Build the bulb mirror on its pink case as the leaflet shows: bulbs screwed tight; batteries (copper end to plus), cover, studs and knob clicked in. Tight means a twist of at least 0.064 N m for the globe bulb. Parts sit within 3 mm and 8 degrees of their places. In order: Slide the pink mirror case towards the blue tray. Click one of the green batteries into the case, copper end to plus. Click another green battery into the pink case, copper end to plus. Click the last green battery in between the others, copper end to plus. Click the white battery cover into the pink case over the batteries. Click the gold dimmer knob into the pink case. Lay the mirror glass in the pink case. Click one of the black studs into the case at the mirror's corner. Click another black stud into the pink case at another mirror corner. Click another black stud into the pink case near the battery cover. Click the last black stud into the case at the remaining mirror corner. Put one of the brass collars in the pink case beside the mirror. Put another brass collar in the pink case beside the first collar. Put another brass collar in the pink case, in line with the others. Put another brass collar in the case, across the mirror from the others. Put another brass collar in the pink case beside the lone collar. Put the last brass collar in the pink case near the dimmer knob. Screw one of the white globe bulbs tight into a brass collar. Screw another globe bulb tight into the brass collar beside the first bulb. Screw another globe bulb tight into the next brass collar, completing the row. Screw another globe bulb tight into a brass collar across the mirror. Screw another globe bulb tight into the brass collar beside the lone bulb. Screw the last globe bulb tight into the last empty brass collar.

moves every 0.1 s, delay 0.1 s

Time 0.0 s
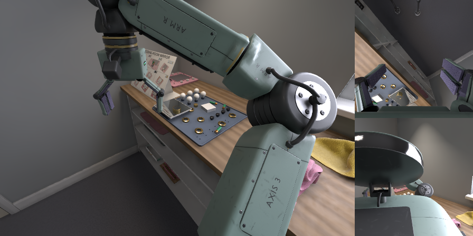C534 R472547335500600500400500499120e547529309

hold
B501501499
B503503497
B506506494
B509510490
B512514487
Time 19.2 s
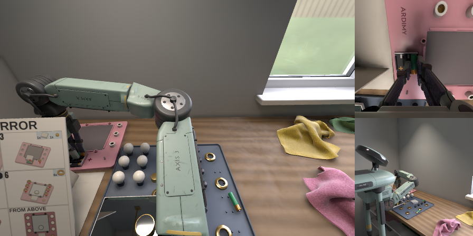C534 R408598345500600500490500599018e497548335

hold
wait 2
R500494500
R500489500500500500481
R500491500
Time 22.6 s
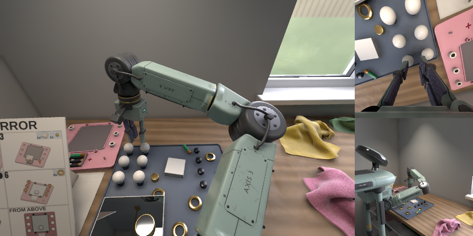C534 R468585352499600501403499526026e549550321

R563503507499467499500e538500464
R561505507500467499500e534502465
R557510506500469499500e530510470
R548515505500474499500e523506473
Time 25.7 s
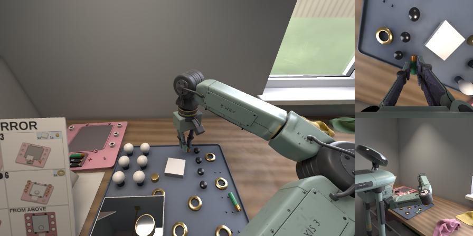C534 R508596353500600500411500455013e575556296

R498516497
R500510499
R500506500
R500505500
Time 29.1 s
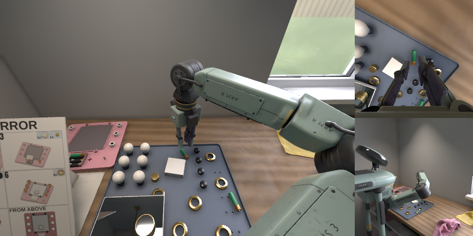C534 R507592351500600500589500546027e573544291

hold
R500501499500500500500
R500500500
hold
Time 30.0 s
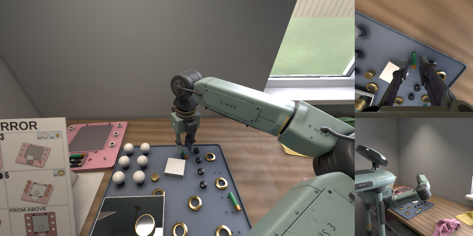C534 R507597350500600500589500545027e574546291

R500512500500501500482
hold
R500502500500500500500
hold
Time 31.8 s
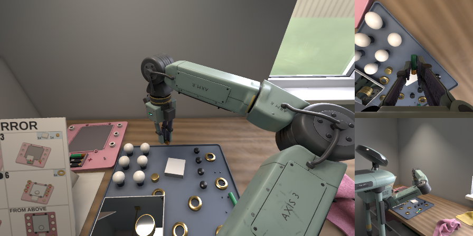C534 R485585352500600500566500575013e562541304

R437500504500481501500
R436500503500481501500
R437501501501480501500
R436500498501479501500
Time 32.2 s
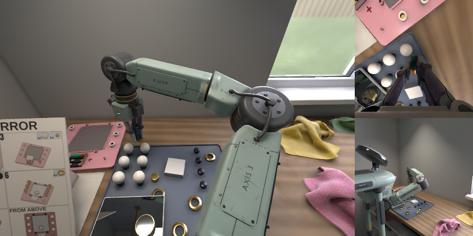C534 R455585353501600499540500592013e538540322

R437500494501480501500
R439501491500482501500
R441501484500483501500
R444501477501483501500
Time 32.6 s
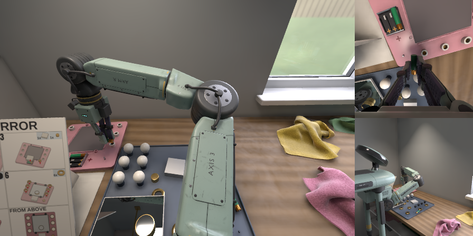C534 R429585349501600499514501599013e516540330

R448504471501482501500
R454509471500481500500
R467517478500488500500
R479521486500495501500
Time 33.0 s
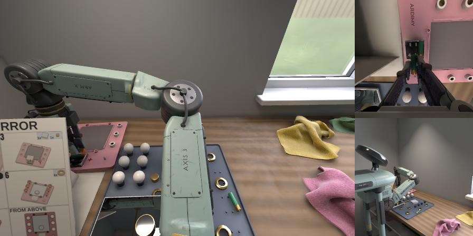C534 R411589338501600500490500600013e499542333

R491515493
hold
hold
hold
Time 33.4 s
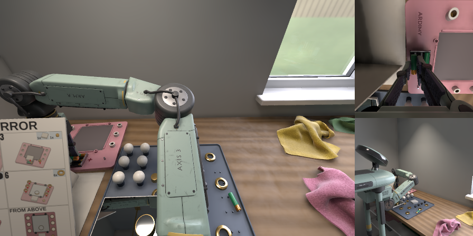C534 R408592336500600500490500599013e498543333

hold
R500505500
R500509500500499500500
R500511500
R500509500
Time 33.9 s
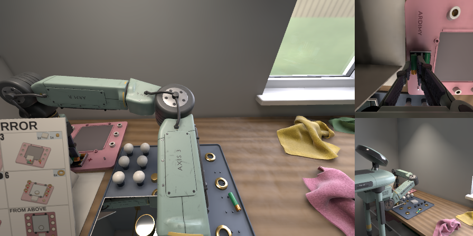C534 R408595336500600500489500599013e498545334

R500508500
R500507500
R500505500
hold
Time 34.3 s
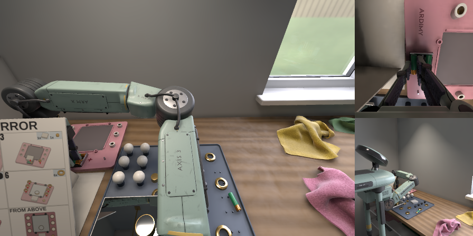C534 R408598336500600500489500599013e498546334

hold
R500500500
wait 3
R500500500500500500510
R500500500500500500505
hold
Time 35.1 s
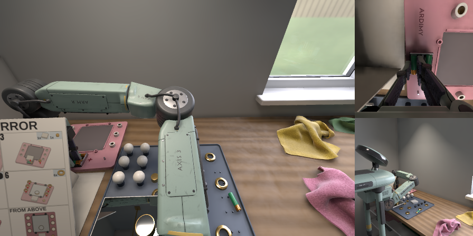C534 R408598336500600500489500599013e498546334

hold
hold
hold
R500494500
R501490501500500500481
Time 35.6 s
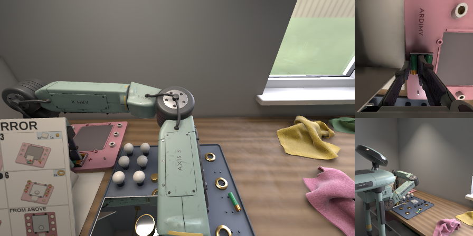C534 R408598336500600500489500599019e498546334

R500492500
R500497500
hold
hold
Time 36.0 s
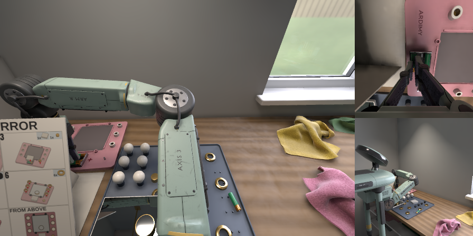C534 R408595337500600500489500599000e498545334

hold
hold
R500504500
R501507500
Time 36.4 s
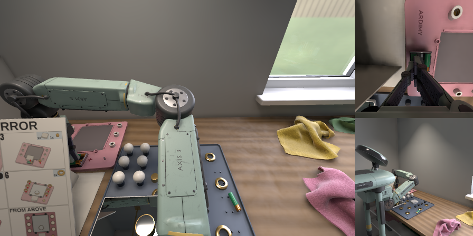C534 R408595337500600500489500599000e498545334

R501509500
R501509500
R500508501
hold
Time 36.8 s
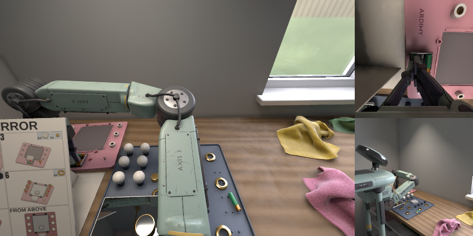C534 R408597337499600500489500599000e498546335

hold
R502493502
R507479505
R521469514500499500500
R537470523500499500540
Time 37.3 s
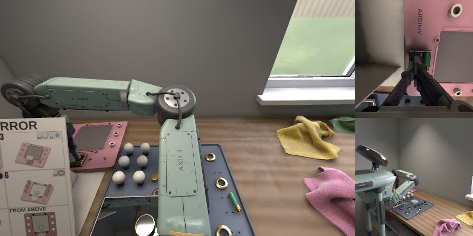C534 R410593337500600500489500599000e499544333

R550481532500499500540
R556490535500499499540
R560496533500498499540
R560499526500498500540
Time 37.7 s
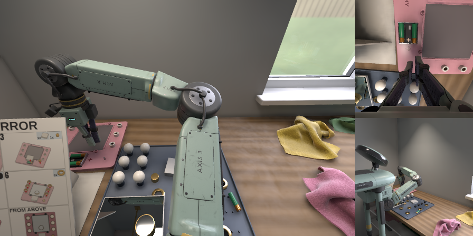C534 R431584351500600500487500599013e520543331

R564501514500499499540
R566500502500499499534
R565500491
R565500484
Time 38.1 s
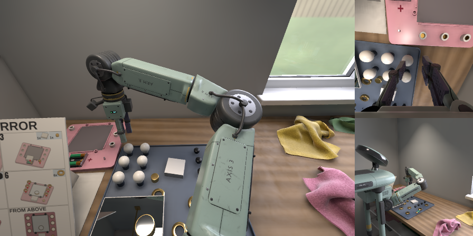C534 R458584355499600501485499599049e543546323

R562500477499499499500
R561500472499498499500
R561500468e549500449
R558500466499498499500e545499444
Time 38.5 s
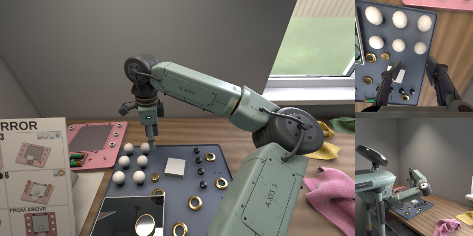C534 R481584347499600501483499599060e560550311

R557500464e541496437
R556501463499499500500e536502435
R555500461499499500500e529499428
R555500460e524503424
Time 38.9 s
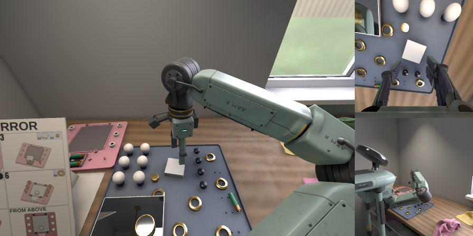C534 R505585333500600501481499598060e578550285

R553501460499498499500e515500421
R553504460e507499417
R550509462e499499418
R543514466499499500500e494504429
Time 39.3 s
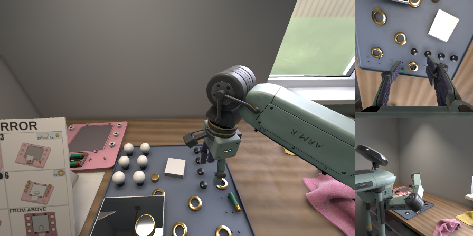C534 R528585316500600501479499598060e586551252

R529522477e491502449
R519526485e493503465
R508517494e496501486
R503506498
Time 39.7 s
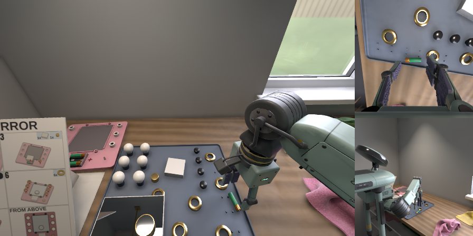C534 R541593306500600501478499598060e584552228

hold
R500500500
hold
hold
R500510500
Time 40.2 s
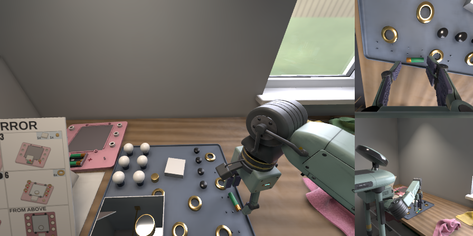C534 R542595305500600500478500598060e583553227

R500519500
R500518500
R500511501500500500482
R500506500
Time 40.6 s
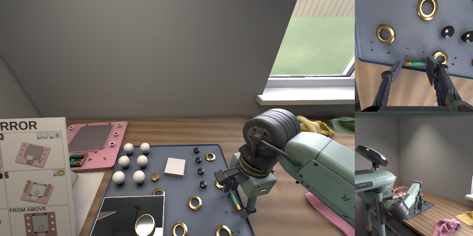C534 R542601305500600500478500598060e584555227

hold
hold
hold
hold
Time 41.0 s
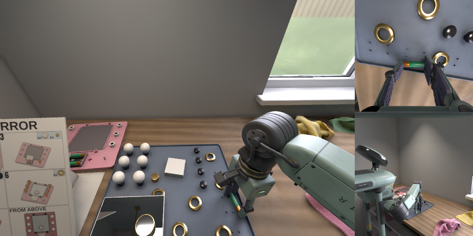C534 R542602305500600500478500598050e584556227

hold
R500500500500500500490
hold
hold
hold
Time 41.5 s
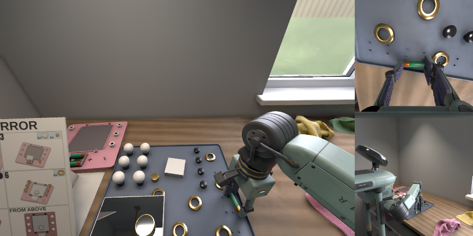C534 R542602305500600500478500598049e584556227

hold
R498488500500510500500
R495478500500522500500
R487478500500533500500
R478486500500540500500e494478507
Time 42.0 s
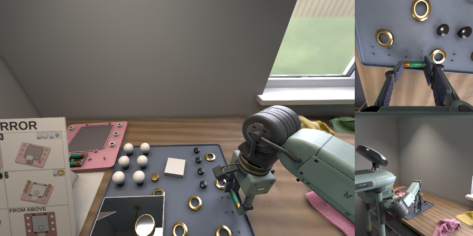C534 R541596305500600500499500600049e581548226

R472495500500543500500e501490515
R471503499500542501500e505500520
R476513499500530501500e504501516
R484519500500516501500
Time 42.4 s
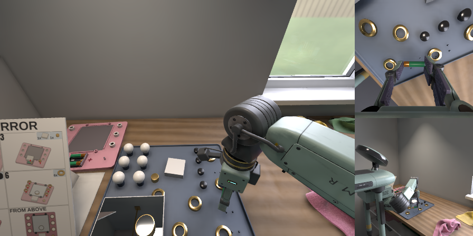C534 R530595305501600500554499584049e582545233

R492516500
R497510500
R500506500
R500505500
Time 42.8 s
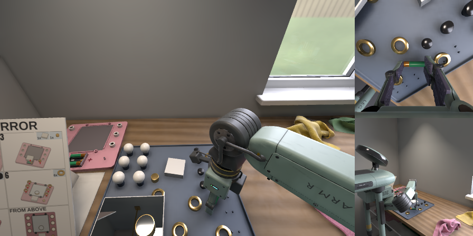C534 R526601305500600500561500579049e582545234

hold
hold
R500501500500500500510
R500501500500500500505
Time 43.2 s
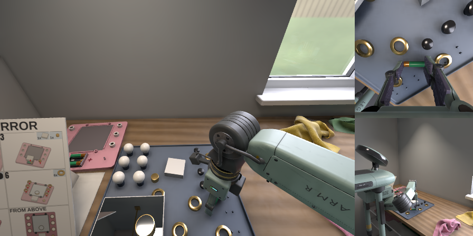C534 R526602305500600500561500579049e582546234

hold
hold
hold
hold
R501493500500512500500e500500500
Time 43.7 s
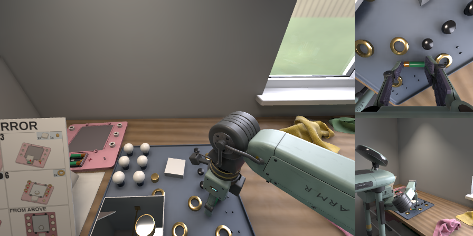C534 R526602305500600500561500579054e582546234

R501486500500526500500e498496499
R500484500500538501500e498497500
R500486500500545500500e499498502
R500487500500548500500e500499503
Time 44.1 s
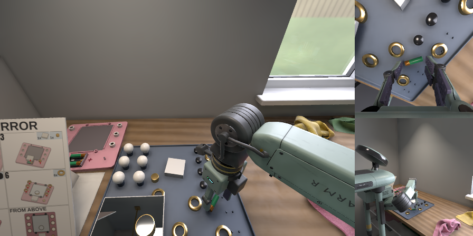C534 R527596305500600500591500541054e582545234

R499488500500548500500e500498502
R500489500500548501500e499499502
R500490500500548500500e500500503
R500488500499546500500e501500505
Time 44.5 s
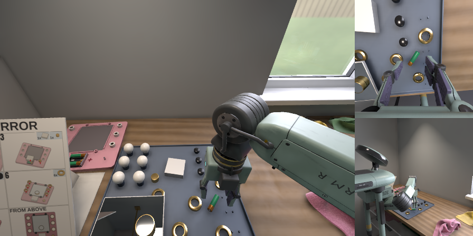C534 R527592305500600500596500474054e582544235

R500489500500541500472e502502505
R500506500500525500500e503506503
R500523500e505510501
R500521500
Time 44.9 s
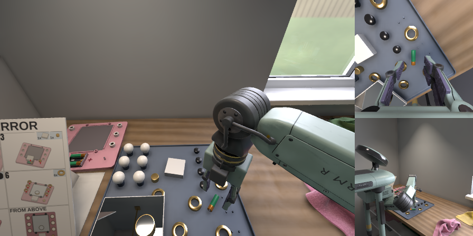C534 R527592305500600500579500439045e583545236

R500507500500500500500
R500500500
hold
hold
R500510500
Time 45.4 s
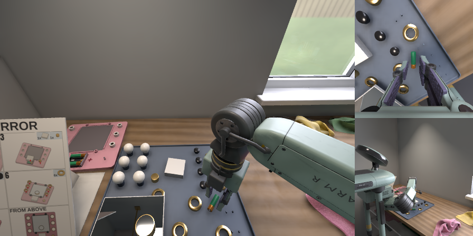C534 R527595305500600500579500439026e583547236

R499519501
R499518501
R500512500500500500482
hold
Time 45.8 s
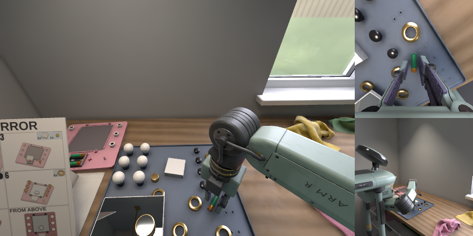C534 R526601305500600499579499439026e584549237

R500502500
hold
hold
hold
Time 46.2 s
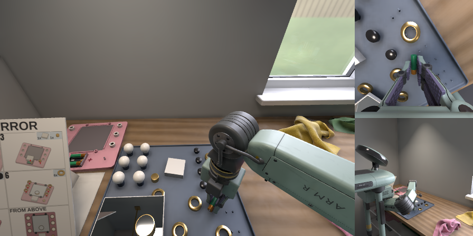C534 R526602305500600500579500439014e584549237

hold
hold
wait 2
R498485501500495500500
R494470504500488500500
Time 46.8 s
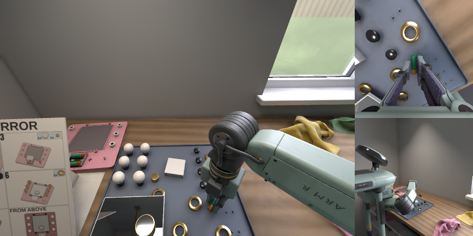C534 R526600305500600500581500441013e584549237

R480462513500476500500
R464463522500466500500
R451474530500462500500
R444486534500462501500
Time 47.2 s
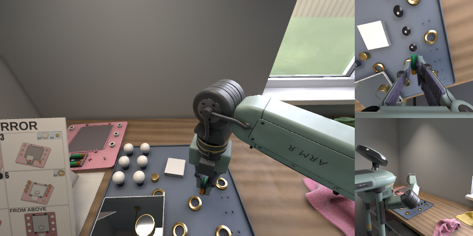C534 R516587312501600500596499473013e583544250

R442496536500466501500
R439499537500467501500
R440500536501468500500e464500578
R439500536501467501500e459514581
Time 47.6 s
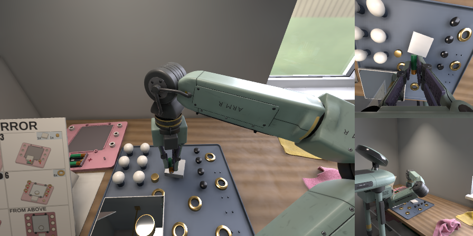C534 R489585328501600499596500527013e570538291

R438500535501465501500e453516574
R438500532501464501500e448511561
R435500529501462501500
R435501525501462501500
